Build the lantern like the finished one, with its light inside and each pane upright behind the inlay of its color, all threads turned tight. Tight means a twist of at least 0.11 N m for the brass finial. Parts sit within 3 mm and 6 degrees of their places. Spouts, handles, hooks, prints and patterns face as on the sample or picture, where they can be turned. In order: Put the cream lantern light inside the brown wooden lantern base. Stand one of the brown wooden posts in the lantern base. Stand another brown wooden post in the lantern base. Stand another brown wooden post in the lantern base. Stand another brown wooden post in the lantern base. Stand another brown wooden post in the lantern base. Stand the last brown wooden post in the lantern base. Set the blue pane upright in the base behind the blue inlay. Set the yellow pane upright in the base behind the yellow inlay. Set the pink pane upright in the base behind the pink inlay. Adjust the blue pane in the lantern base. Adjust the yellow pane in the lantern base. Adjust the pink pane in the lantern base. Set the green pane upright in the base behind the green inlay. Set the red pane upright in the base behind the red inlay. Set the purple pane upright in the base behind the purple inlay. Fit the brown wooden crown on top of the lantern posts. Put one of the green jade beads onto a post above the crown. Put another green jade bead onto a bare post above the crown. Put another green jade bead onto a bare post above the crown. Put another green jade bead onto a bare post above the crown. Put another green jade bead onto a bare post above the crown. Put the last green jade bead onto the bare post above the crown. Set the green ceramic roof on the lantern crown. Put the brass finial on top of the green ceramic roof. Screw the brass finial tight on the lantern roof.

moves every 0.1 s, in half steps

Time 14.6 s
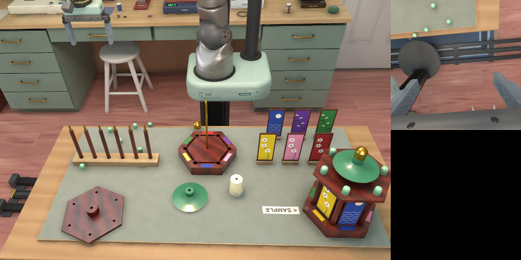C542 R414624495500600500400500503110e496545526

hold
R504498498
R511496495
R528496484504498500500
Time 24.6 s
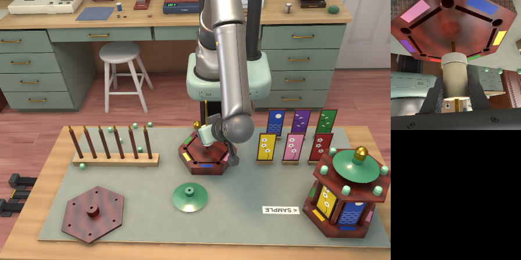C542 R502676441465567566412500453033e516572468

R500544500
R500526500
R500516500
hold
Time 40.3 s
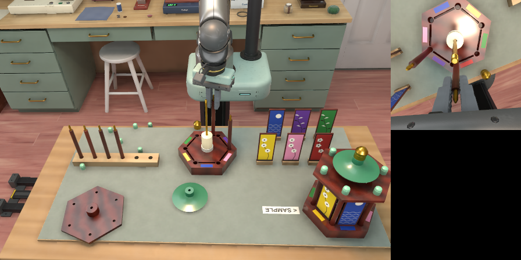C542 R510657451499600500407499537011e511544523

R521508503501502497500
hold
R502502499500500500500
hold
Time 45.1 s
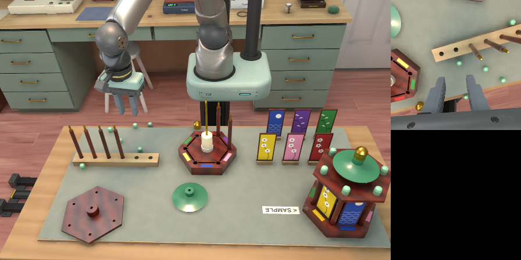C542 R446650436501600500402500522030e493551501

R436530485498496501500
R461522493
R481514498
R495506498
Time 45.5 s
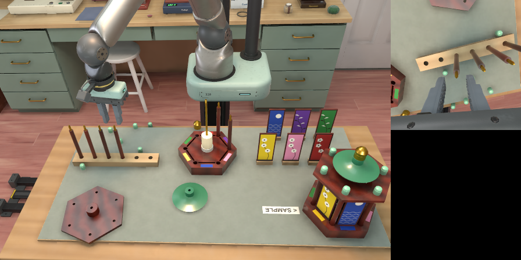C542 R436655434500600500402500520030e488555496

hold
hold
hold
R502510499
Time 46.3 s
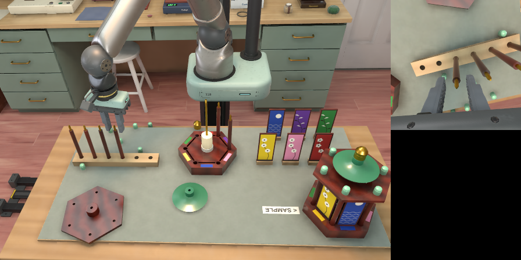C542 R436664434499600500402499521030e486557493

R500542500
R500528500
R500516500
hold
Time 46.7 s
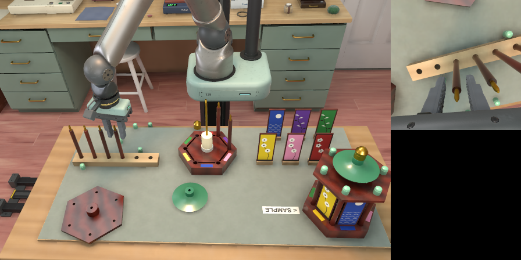C542 R436670434500600500402500521030e485559490

hold
R500500500500500500470
hold
hold
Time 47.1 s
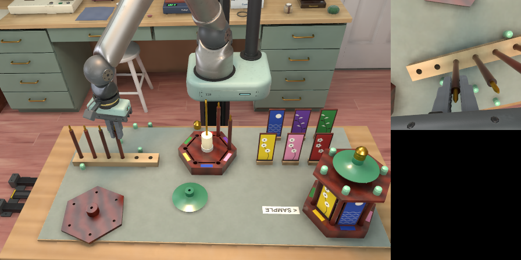C542 R436670434500600500402500521011e485559490

hold
R500498500
R500494500
R500486500
R500476500
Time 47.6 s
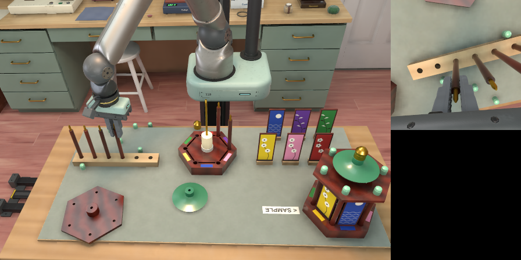C542 R436667434500600500402500521011e485559491

R502466499
R512464496
R523464493
R546470488
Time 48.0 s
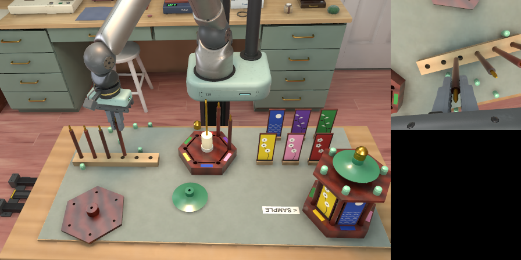C542 R440660433500600500402500521011e488556494

R568474484
R587482481
R596488481
R601494483
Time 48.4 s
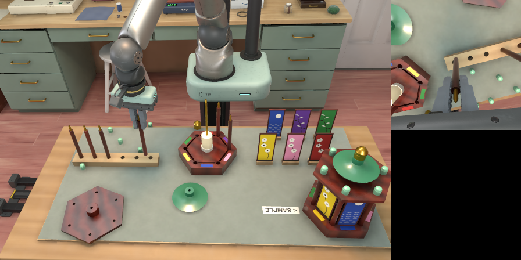C542 R459656429499600500402499521011e496553497

R602496485
R602498485
R602498485
R602500485
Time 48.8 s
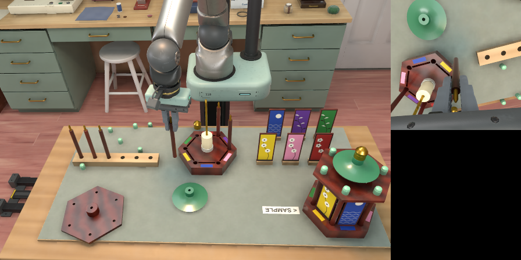C542 R482656425499600500402499521011e504550500

R602500485
R599500484
R596502485
R583506487
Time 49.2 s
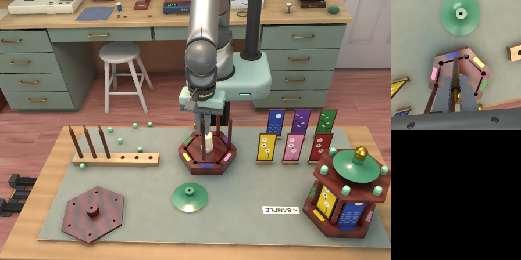C542 R503656422499600500402499521011e510550499

R565508487
R540508491
R518508495
R506504499
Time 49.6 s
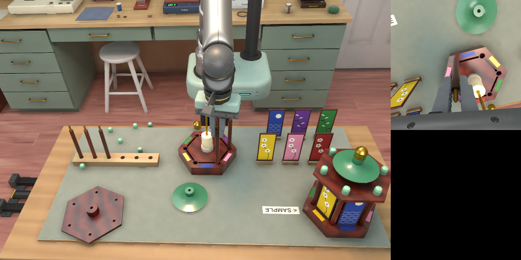C542 R511658421500600500402500521011e513551497

hold
R500500500
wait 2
R500502504
R501506511
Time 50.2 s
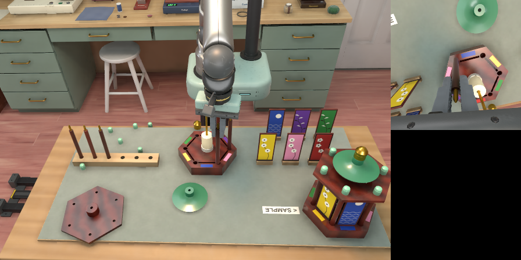C542 R511658421500600500402500521011e513551497

R501508515
R501510515499500498500
R502512508
R500516504
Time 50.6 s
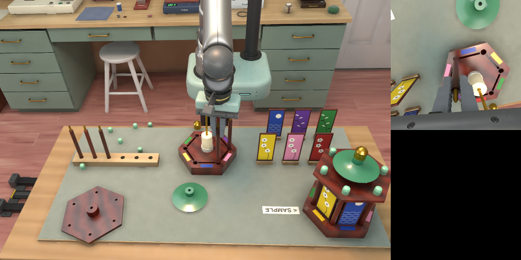C542 R512661424501600500402501521011e512550499

R500518500
R500520500
R500524500
R500526500
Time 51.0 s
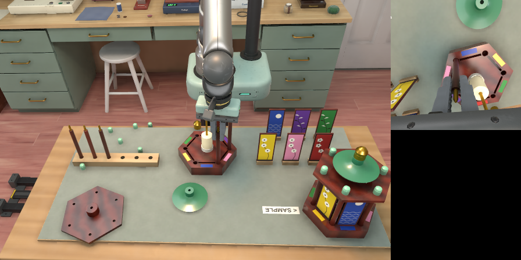C542 R512664424501600500402501521011e512551497

R500524500
R500518500
R500508500
R500502500
hold
R500500500
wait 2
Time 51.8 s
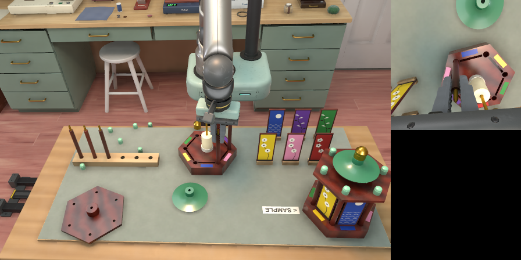C542 R512666424501600500402501521011e512552495

R500500500500500500510
R500500500500500500504
hold
hold
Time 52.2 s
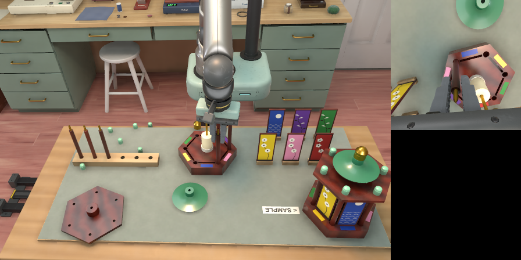C542 R512666424501600500402501521015e512552495

hold
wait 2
R500492500
R500480500
R500462500
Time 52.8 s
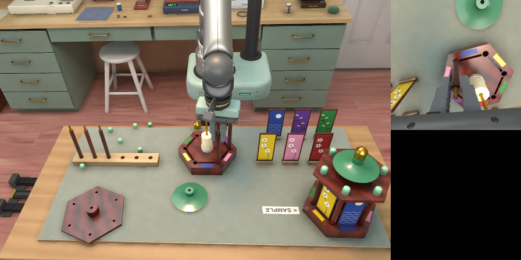C542 R512664424501600500402501521015e512551497

R498450501
R496444502
R491446500
R472456503502498499500
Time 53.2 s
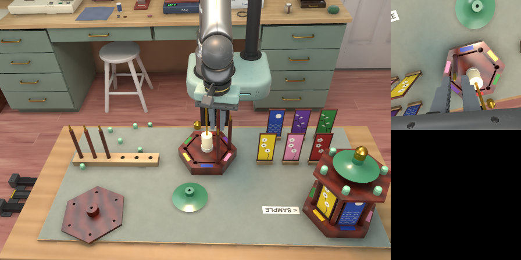C542 R511652424501600500402501521015e512549503

R449468505502496499503
R425478511500496500500
R406484518500496500504
R397490523501494502500
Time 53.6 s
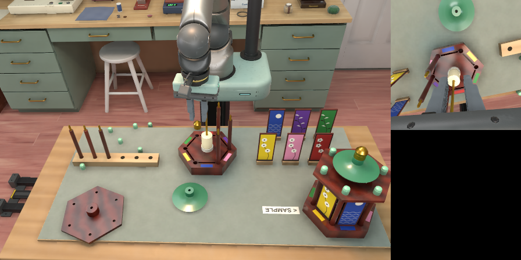C542 R495647426501600500402501518022e508548506

R393494523501494502505
R393496523500492500500
R393498523500492500503
R392502521500494500500
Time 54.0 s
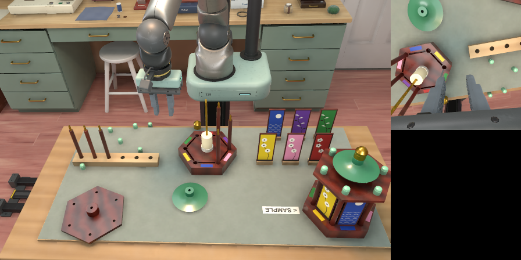C542 R471646431501600500401501512030e503548506

R391506519501494502500
R392508516499494503500
R393510514498494501500
R394516506500494500500
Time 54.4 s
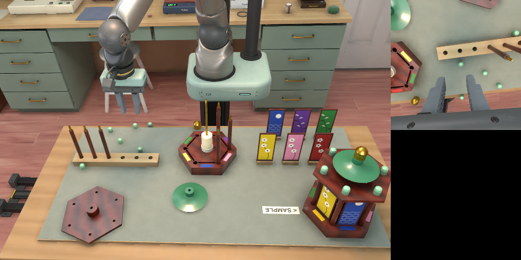C542 R447647435500600500400500507030e495551502

R397524500501494502500
R411528497
R428530496498496501500
R454526494
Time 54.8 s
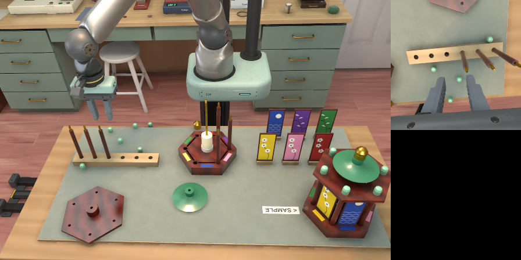C542 R428653435500600500400500504030e485557494

R478518496
R493508499
hold
hold
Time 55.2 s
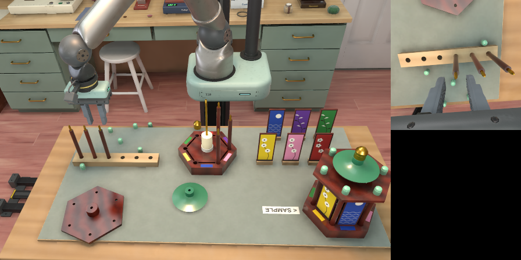C542 R425656434500600500400500503030e482559493

R502500499
hold
hold
R500508500
R500520500
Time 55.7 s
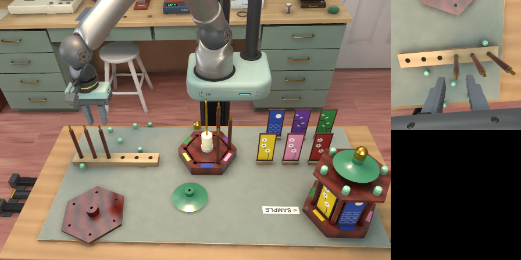C542 R425657434500600500400500503030e482559493

R500534500502500499500
R500544500
R500548500
R498542501
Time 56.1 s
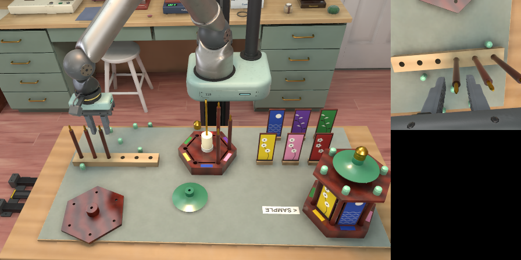C542 R425666434500600501400500503030e480561489

R500528500
R500516500
hold
hold
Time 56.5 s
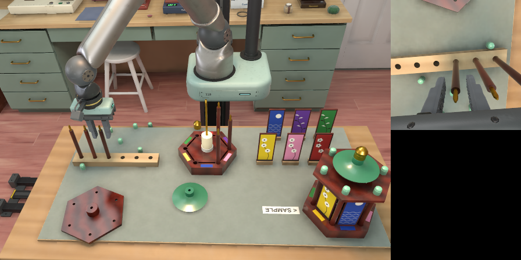C542 R424669434500600500400500503030e479563488

R502500499500500500470
hold
hold
hold
R500498500
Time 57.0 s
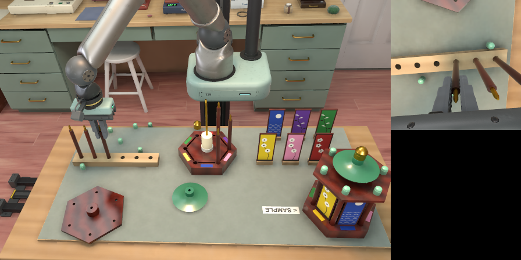C542 R425669434500600501400500503011e479563488

R500494500
R500486500
R500476500
R500468500
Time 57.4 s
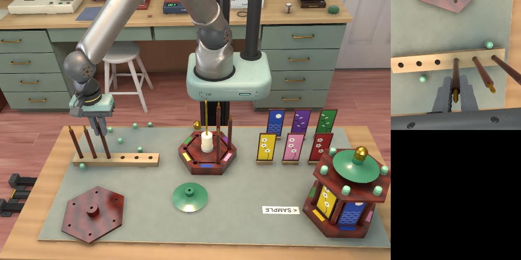C542 R425665434500600500400500503011e480562489

R508468503
R521470505
R543476510500496500500
R564482515500492500500
